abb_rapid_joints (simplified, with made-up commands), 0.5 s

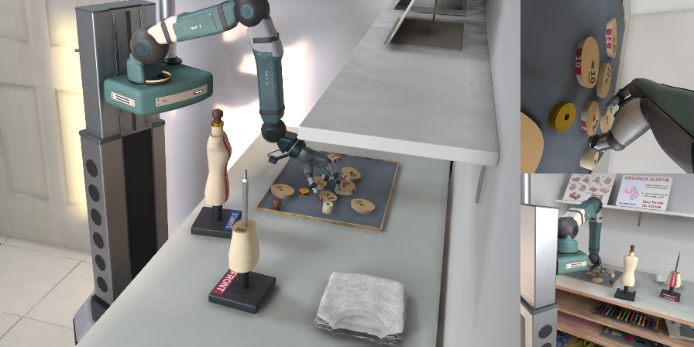R joints -26 61 112 -50 -59, 581 230 39, 67 -25 -70, 36 93 1, 38, tips 15 10 124, 15 83 125, 6 43 74. Torso joints 730. Base. Camera 1542 -1178 861, -60 68 -42, 74 67 3
MoveAbsJ [-25.9,61.3,112.4,-50.1,-58.6], v10, fine, tool0;
g_MoveTo 38.3;
Set_thumb [14.9,9.8,124.1];
Set_index [14.6,82.7,124.9];
Set_middle [6.0,43.4,74.3];
Set_torso [729.9];
Set_base [0.0,0.0,0.0];

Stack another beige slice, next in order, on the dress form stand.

MoveAbsJ [-25.7,59.6,111.7,-44.3,-54.1], v50, fine, tool0;
Set_thumb [14.8,10.2,124.1];
Set_index [14.6,82.4,125.0];
Set_middle [6.1,43.4,74.5];
